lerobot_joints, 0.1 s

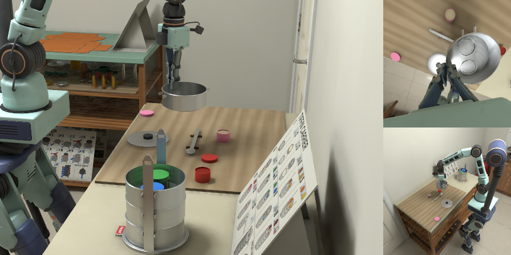R joints 1 17 27 106 -9 59 -12, 443 164 1064, 0 1 -100, 65 -76 -1, 4. Torso joints 388. Base. Camera 748 -1457 1552, -14 92 -36, 99 16 2
{"j1.pos": 1.4, "j2.pos": 17.3, "j3.pos": 27.1, "j4.pos": 106.3, "j5.pos": -8.7, "j6.pos": 58.6, "j7.pos": -11.6, "grip.pos": 3, "t1.pos": 388.1, "forward.pos": 0.0, "left.pos": 0.0, "turn_left.pos": 0.0}

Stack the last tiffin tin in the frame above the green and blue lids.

{"j1.pos": 9.5, "j2.pos": 13.1, "j3.pos": 26.4, "j4.pos": 108.4, "j5.pos": -6.5, "j6.pos": 60.6, "j7.pos": -28.2, "grip.pos": 0, "t1.pos": 388.1, "forward.pos": -0.1, "left.pos": 0.0, "turn_left.pos": 0.0}
